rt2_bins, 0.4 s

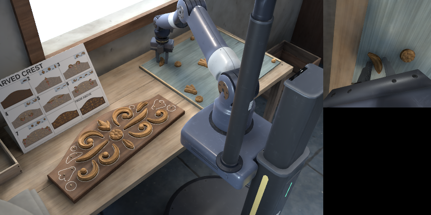R 651 -190 24, 0 0 -100, -81 -59 0, 34. Base. Camera -435 801 1136, 53 -48 -70, -67 -74 0

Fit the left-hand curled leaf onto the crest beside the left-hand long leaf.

0 128 128 127 128 128 128 254 128 128 128
